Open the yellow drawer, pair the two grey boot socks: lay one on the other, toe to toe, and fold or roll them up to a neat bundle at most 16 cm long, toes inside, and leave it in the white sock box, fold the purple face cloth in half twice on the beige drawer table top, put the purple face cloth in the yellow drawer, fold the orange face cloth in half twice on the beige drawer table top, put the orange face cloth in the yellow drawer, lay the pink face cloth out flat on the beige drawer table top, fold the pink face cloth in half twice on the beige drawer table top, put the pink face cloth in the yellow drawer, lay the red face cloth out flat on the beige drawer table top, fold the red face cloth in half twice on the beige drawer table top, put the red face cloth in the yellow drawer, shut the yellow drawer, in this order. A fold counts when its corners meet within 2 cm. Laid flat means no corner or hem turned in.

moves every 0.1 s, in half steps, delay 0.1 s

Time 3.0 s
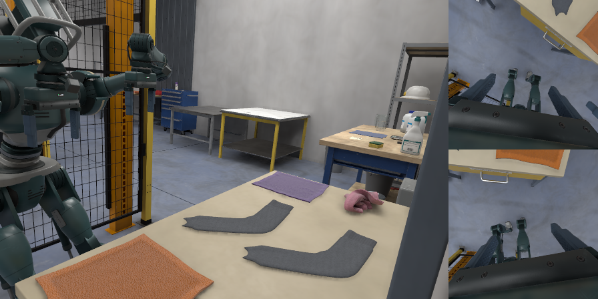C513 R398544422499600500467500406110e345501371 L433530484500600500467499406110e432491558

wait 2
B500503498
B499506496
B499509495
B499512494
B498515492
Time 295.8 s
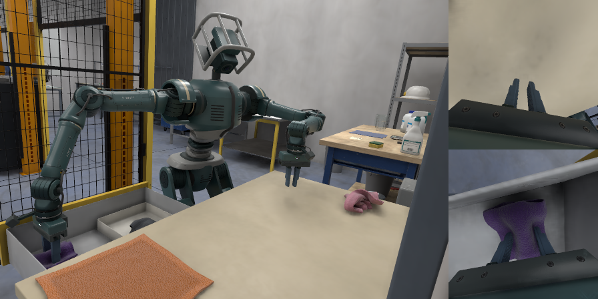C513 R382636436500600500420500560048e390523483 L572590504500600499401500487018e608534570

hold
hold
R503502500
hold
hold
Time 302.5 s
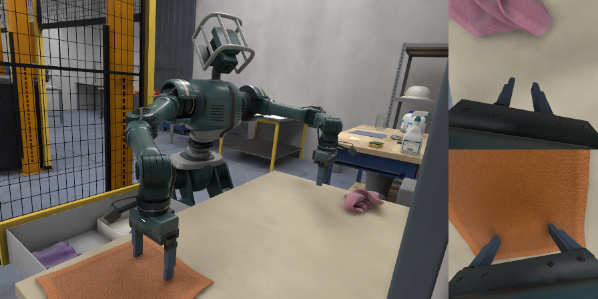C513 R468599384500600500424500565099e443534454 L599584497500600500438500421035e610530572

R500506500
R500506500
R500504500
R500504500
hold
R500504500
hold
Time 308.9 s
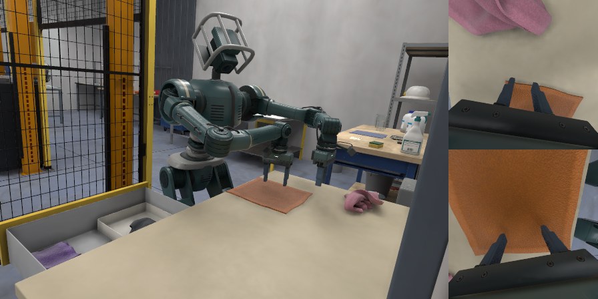C513 R560594519501600500411501545067e500546473 L597584497500600500439500421035e609530571

R476486503500462500500 L488502495
R477486501500462500500 L488502495
R476490500500462500500 L484502494
R476492503500462500500 L481502494
R476494503500464500500 L480502493
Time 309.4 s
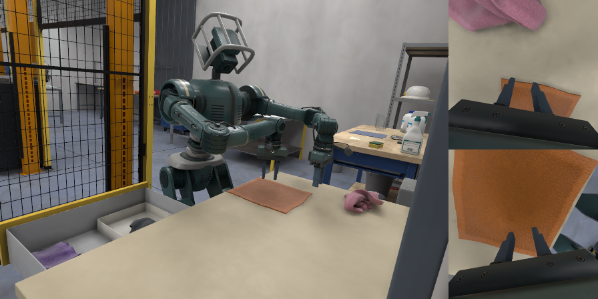C513 R553590519501600500400501507036e496542469 L594585495500600500439500421035e608531569

R476494503499464502500 L480502493
R476494503499462502500 L480504493
R476494503500462500500 L480504493
R475494502500462500500 L480502493
R476496503502462501500 L478502494
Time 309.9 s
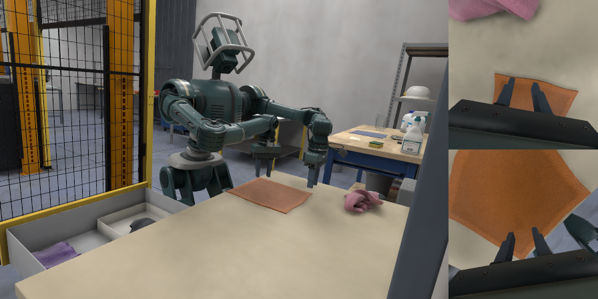C513 R547589520501600500403501476036e494541467 L589586494500600500439500421035e607531567

R477496501502462501500 L478504494
R479498503500462500500 L477504493
R479500503497462500500 L474504493
R480500501499464502500 L473504495
R480502501500464500500e488504495 L473506495
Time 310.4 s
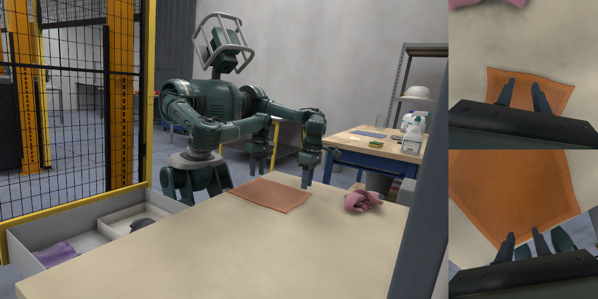C513 R540588521501600500420500440036e490539464 L582587492500600500439500421035e605532563

R482502503500464500500 L474506493
R485502502500470500500 L478504494
R489500501500478500500 L484502497
R494500500500488500500 L493502499
hold
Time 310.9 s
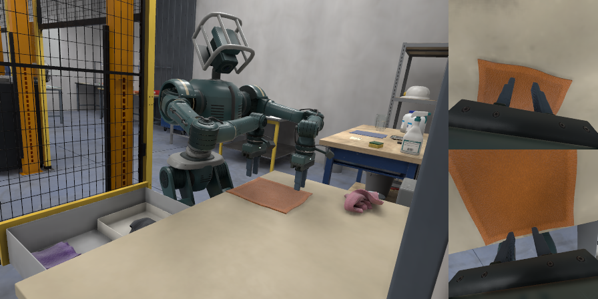C513 R536588521501600500438501422036e488539463 L576588490500600500439500421035e603533561

hold
L500500500
R500502500
R502508501 L500508500
R502516501 L500516500
R502524501 L500524500
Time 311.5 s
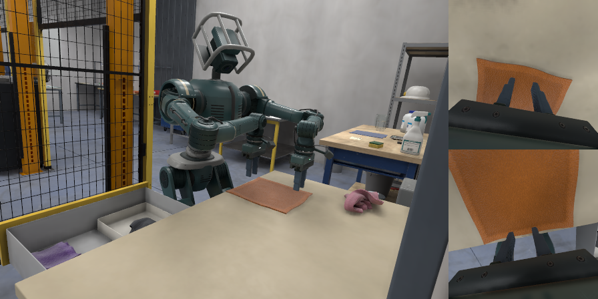C513 R536589521501600500439501421036e488539463 L576588490500600500439500421035e603533561

R500530503499500502500 L500530500
R502534504 L500534500
R502534504 L501534498
R502528501 L500528500
R502518501 L500520500
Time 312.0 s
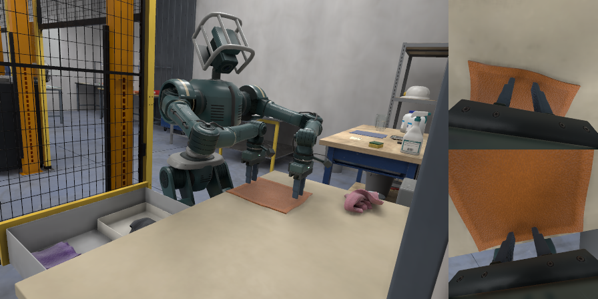C513 R537598522500600500439500421036e488544465 L576597490500600500439500421035e602538561

R500510503
hold
R500500500
R500498500500500500497
L500500500
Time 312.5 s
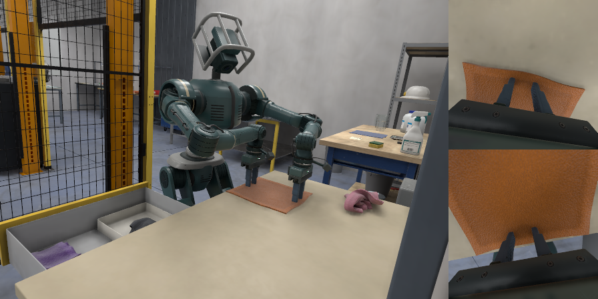C513 R537599522500600500439500421036e488544465 L576599490500600500439500421035e602538561

R500500500
R500502500 L500502500
R500504500 L500506500
R500506500 L500508500
R500506500502500501503 L500508500
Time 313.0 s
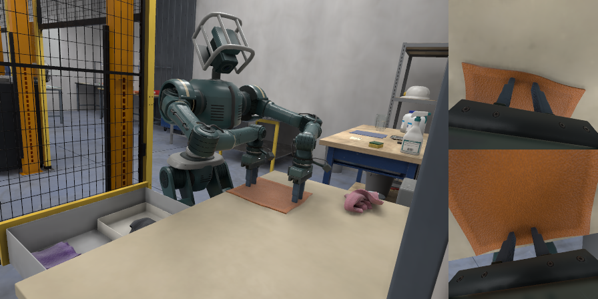C513 R537600522500600500439500421033e488544465 L576599490500600500439500421035e602538561

R500508500 L500508500
L500508500
hold
hold
R498506499500500500500 L500508500
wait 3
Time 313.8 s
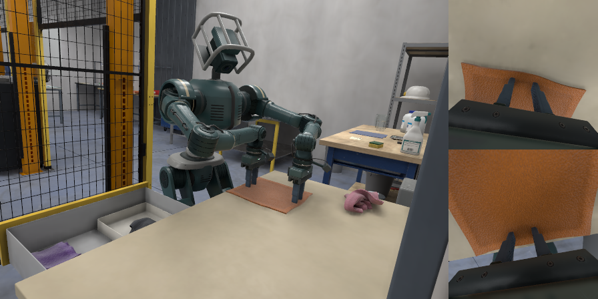C513 R537600522500600500439500421035e488545465 L576600490500600500439500421035e602539561

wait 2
R500506500500500500490 L500508500500502500490
R500506500500500500490 L500508500500502500490
R498506499500500500490 L500508500502500501490
R498506499502500501490 L502508501502500501490
R498506499500500503490 L502508501500500500490
R500506500499500502492 L502508501501500498492
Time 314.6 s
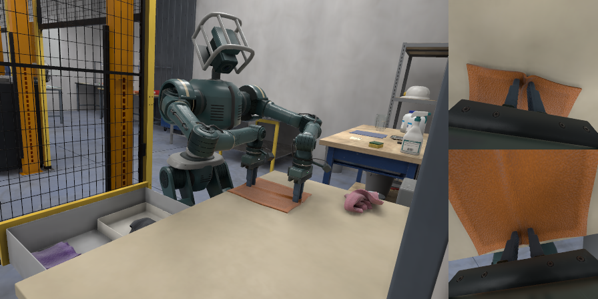C513 R537600522500600500439500421016e488545465 L576600490500600500439500421016e602539561

R500506500500500500492 L502508501501500498494
hold
hold
hold
hold
L500508500502500501490
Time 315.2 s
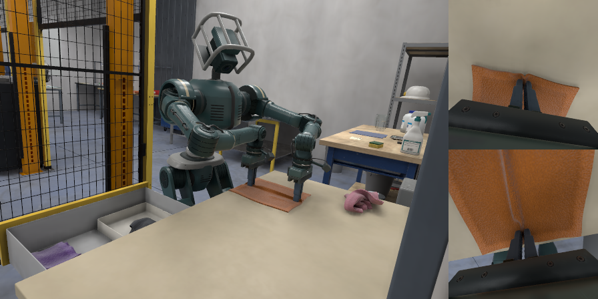C513 R537600522500600500439500421006e488545465 L576600490501600500438500421006e602538561

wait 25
L502510501
hold
L502508501
hold
hold
hold
hold
hold
hold
hold
hold
R498508499
L500510500
R498506499
L502508501
hold
hold
hold
R498508499
hold
hold
R498506499
L500510500
hold
hold
R498498499 L502502501
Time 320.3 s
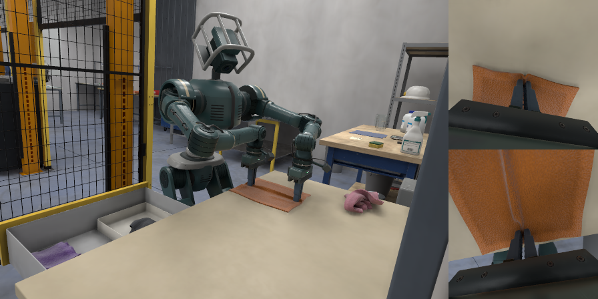C513 R537600522500600500439500421006e488545465 L576600490500600500438500421004e602538561

R498488499 L502492501500498500500
R500476500 L502478501
R499466502 L500464500
R499462502 L500458500
R500460500 L501458498
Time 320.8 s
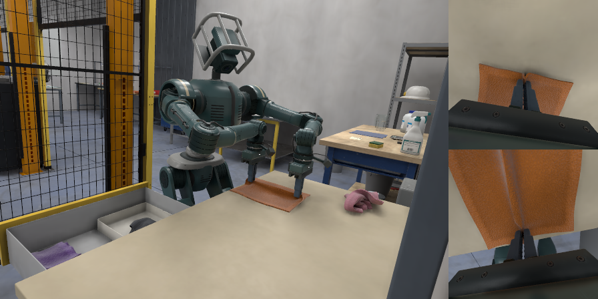C513 R537593522500600500439500421006e489541464 L576593491500600500439500421004e603535561

R498460499 L501460498
R500460500 L502462501
R499462502 L500462500
R499462502 L500460500
R500460500 L500460500
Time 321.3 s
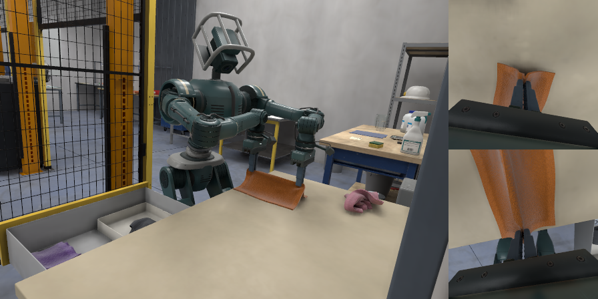C513 R536583522500600500439500421006e490537464 L576583490500600500439500421004e603531561

R500460500 L500462500
R500460500e506466500 L501460498
R499464502e504454498 L500462500
R499470502e501462496 L500470500
R500480500 L500480500
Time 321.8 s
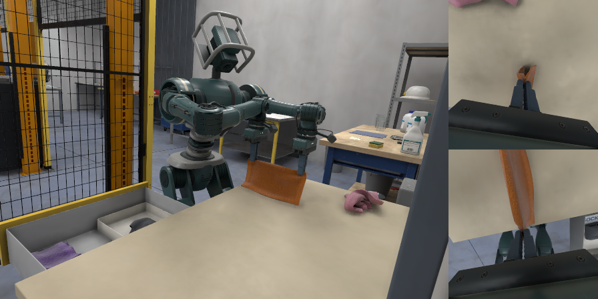C513 R537573522500600500439500421006e491528463 L576573491500600500439500421004e604525561

R500488500 L501490498
L501494498
L500500500
hold
hold
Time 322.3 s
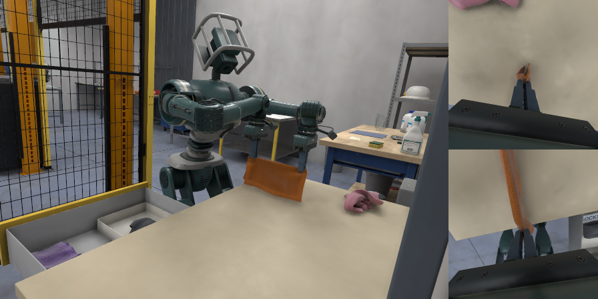C513 R537571522500600500439500421006e491525463 L576571491500600500439500421004e603525560

hold
hold
hold
hold
hold
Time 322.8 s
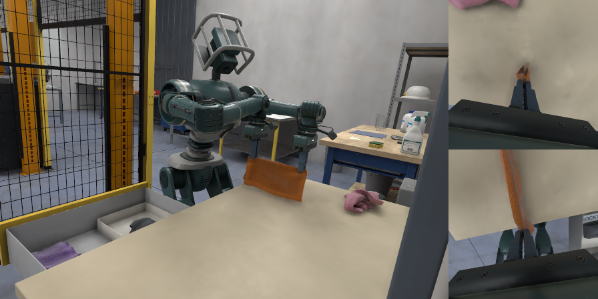C513 R537571522500600500439500421006e491525463 L576571491500600500439500421004e603525560

hold
hold
hold
hold
hold
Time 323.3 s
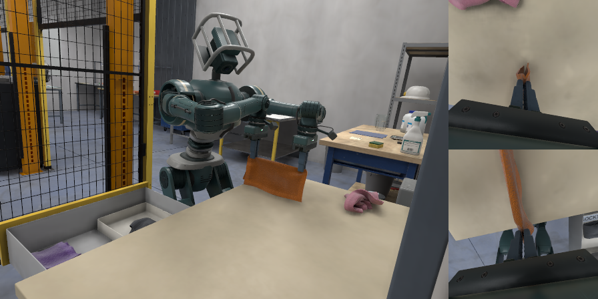C513 R537571522500600500439500421006e491525463 L576571491500600500439500421004e603525560

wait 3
R494502495 L493500496499498502500
R488504489 L485502490
R479508481 L477506480
R476512476 L474510475
R475516470 L474514472
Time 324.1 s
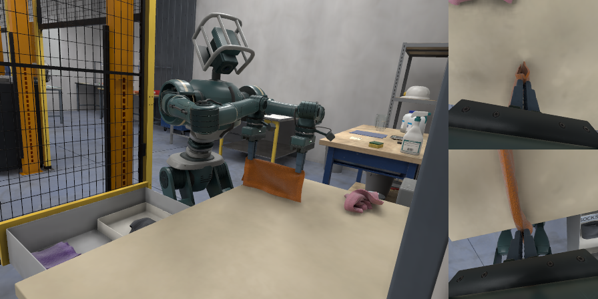C513 R533572519500600500439500421006e488526461 L573572488499600500440500420004e602525558

R475516470 L477516469
R475516470 L477518469
R477516469 L477518469
R477518469 L478518470
R477518472 L478516470
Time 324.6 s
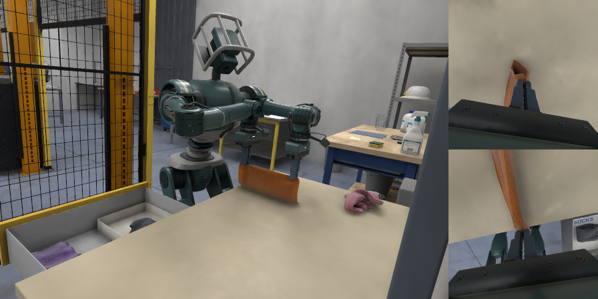C513 R527576511500600500439500421006e477529457 L566576480499600500440500420004e595527550

R477518472 L475516470
R477516469 L477518469
R478518470 L478520470
R478522473 L480520472
R478524473 L478522473
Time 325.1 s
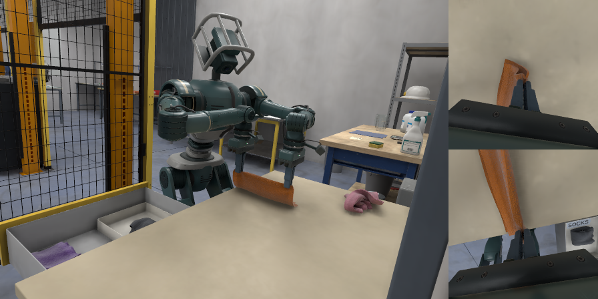C513 R521581503500600500439500421006e466531454 L560581472499600500440500420004e587528543

R478524473 L478524473
R478524473 L480526474
R480524472 L481524473
R481524473 L481524473
R480524474 L480524474
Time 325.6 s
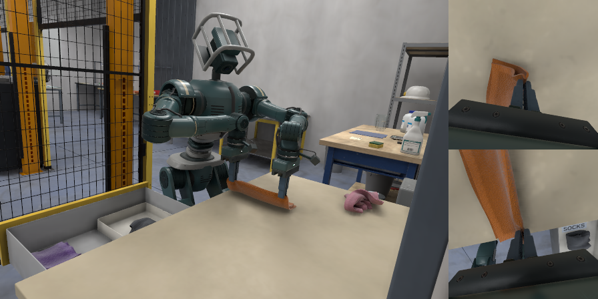C513 R515588496500600500439500421006e454534453 L554587464499600500440500420004e578531537

R480526474 L480526474
R480526474 L481526473
R480528474 L481528473
R481526476 L481526476
R485522481 L485522481
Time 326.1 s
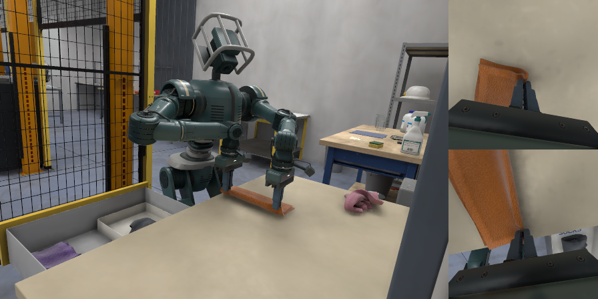C513 R510595489500600500439500421006e445536454 L549595458499600500440500420004e565533532

R491514486 L491516486
R495508493 L495508493
hold
hold
R500500500 L501500498
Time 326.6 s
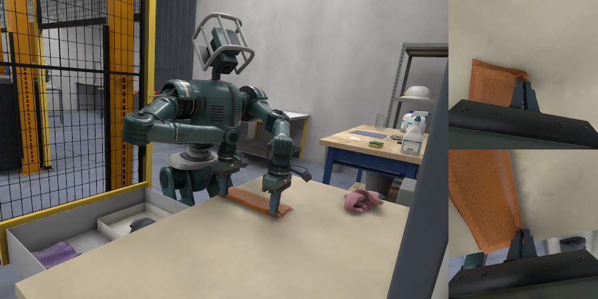C513 R508598487500600500439500421006e440537455 L547597455500600500440500420004e558534530

hold
hold
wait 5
R500500500500500500512 L500500500500500500514
hold
hold
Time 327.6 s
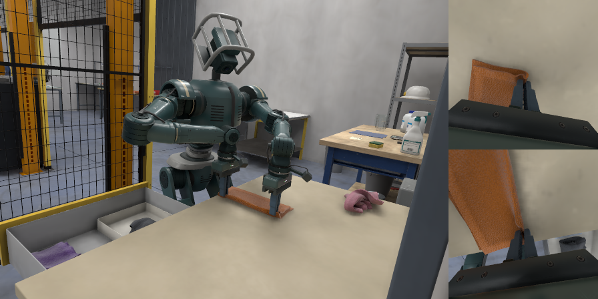C513 R508598487500600500439500421015e440537455 L547597455500600500440500420012e557534530

hold
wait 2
R497500497
R494500492
R494500492
R497500495
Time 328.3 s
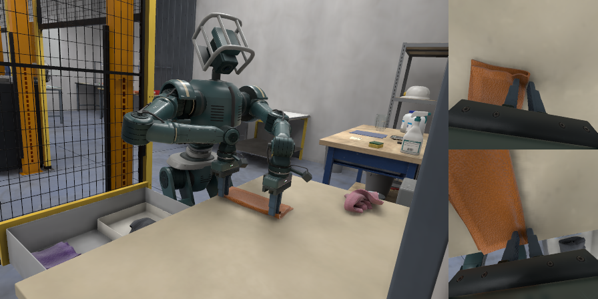C513 R508598486500600500439500421018e439536455 L547597455500600500440500420018e557534530

hold
hold
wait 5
R501496498500506500540 L502494504
R504490495500514500540 L503486505
R507484492500526500540 L508476507
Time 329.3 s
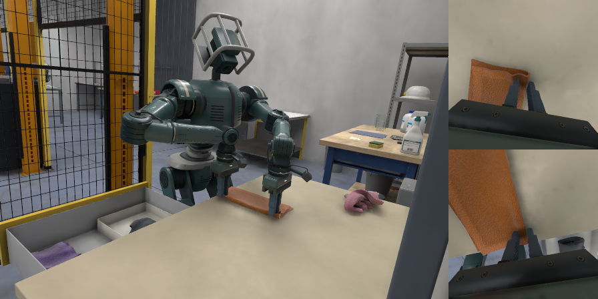C513 R507597485500600500436500423023e439536455 L547597456500600500440500420018e559534530

R506480490500532500540 L508472507500502500500
R506478490500534500540e500486497 L509470508
R508476488500536500540 L509468508
R509478489500536500540 L509468508
R509480489500536500536 L508470509
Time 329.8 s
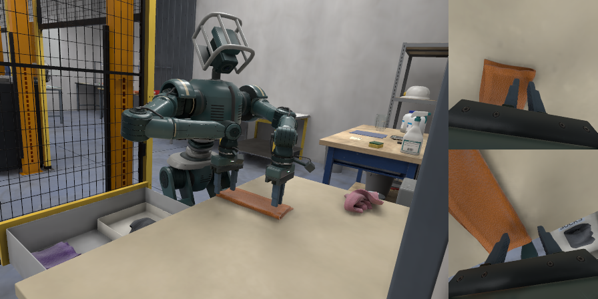C513 R509592482500600500416500446068e440533454 L550589458500600500439500421018e566530532

R509484492500536500500 L515474513
R512488492500536500500 L523478520
R515494495500534500500 L529484528
R518498497500534500500 L532488531
R518500497500534500500 L535490530
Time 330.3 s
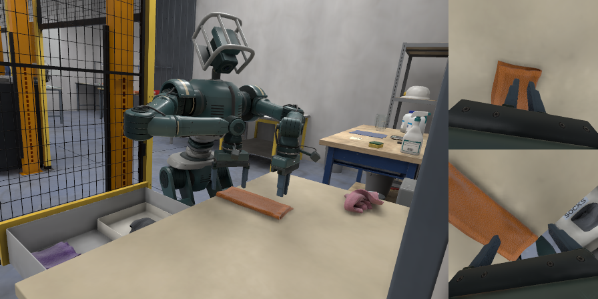C513 R512588480500600500404500473099e442533454 L554583462500600500439500421018e574528535

R518500497500536500500 L536488532
R518500497500536500500 L536488532
R517500496500536500500 L535488533
R517500496501534498500 L533488532
R518500497501534498500 L536488532
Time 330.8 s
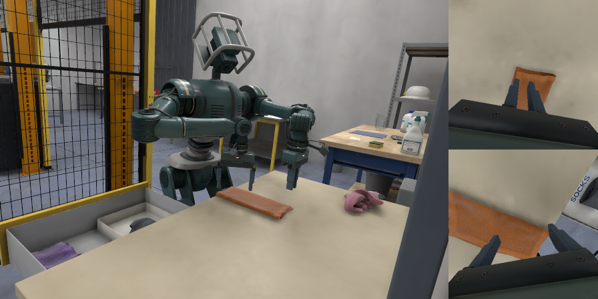C513 R517588480499600500400499506099e447534454 L564580471500600499439499421018e587527543

R518502497500534500500 L542488537
R517504496500534500500 L550488544
R517504496500534500500 L558486549
R517506496500532500500e518500500 L563486553
R517506496500532500500e514498499 L564486554
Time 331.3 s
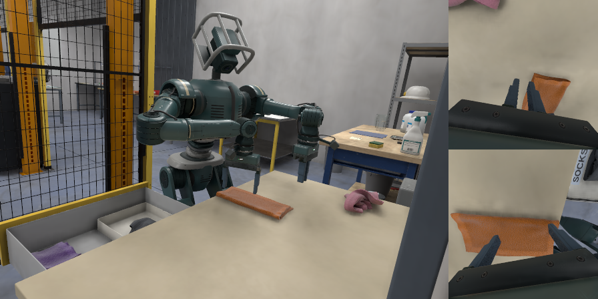C513 R522589479500600501408499540099e452536454 L578576483500600499439499421018e601525557

R515506498498532499500 L561486551
R513504498498526499500 L551488542
R510504498500518500500 L536492532
L520496517
hold
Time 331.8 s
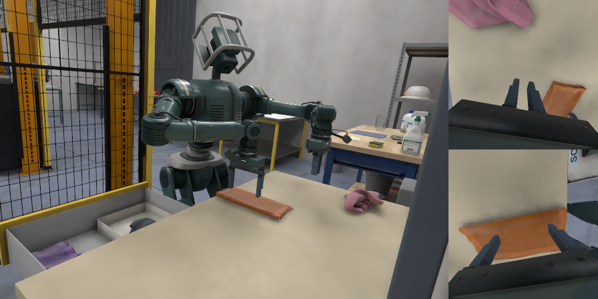C513 R525590478500600500420500560099e454536454 L591573493500600499439499421018e608525567

R500500500500500500500
hold
hold
R503504503
R507508504
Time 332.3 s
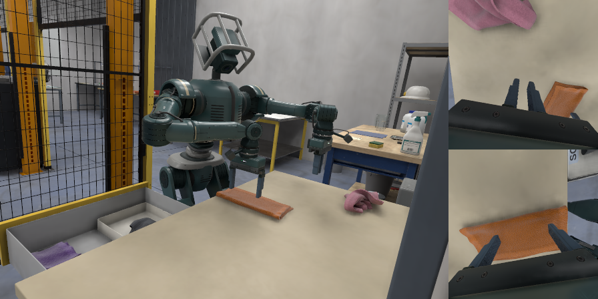C513 R526591478500600500420500560099e455536454 L591573494500600500439500421018e608525568

R514512505
R519516506
R519518506500502500500
R519518506
R519518506
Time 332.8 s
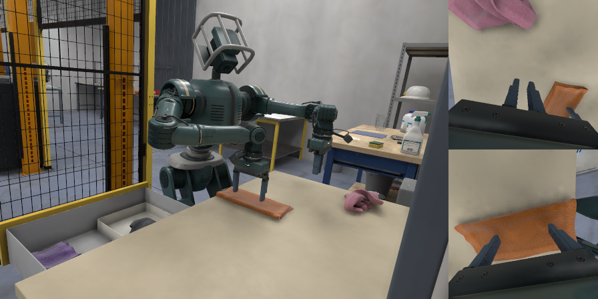C513 R530594479500600500421500561099e459538454 L591573494500600500439500421018e608525568

R517518505
R516516503
R511512502
hold
hold
